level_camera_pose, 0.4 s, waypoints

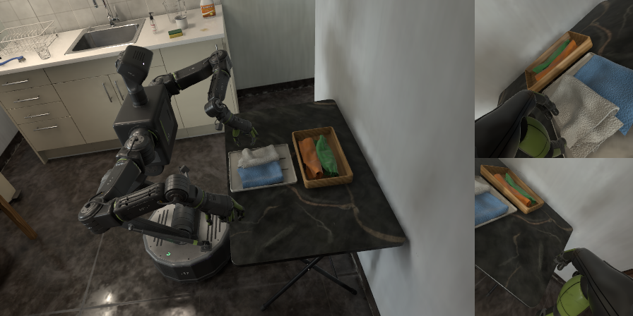R -166 850 667, 0 100 0, 99 0 16, 80, tips 15 -1 124, 24 94 126, 7 94 125, -10 41 66, -21 39 59. L -101 941 1149, 0 100 1, -100 0 0, 40, tips 15 -20 124, 23 -75 125, 6 -75 125, -10 -41 66, -21 -39 59. Base. Camera 1029, -10 66 74, 99 15 0
R458713417500600500599500516080t500500500i500500500m500500500r500500500l500500500 L475735537500600501400500500040t500500500i500500500m500500500r500500500l500500500 B500500500

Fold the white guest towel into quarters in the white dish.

R459713417500600500599500516080l500501500 L475748537500600501400500500041i500501501m500500501r500500501l500501500
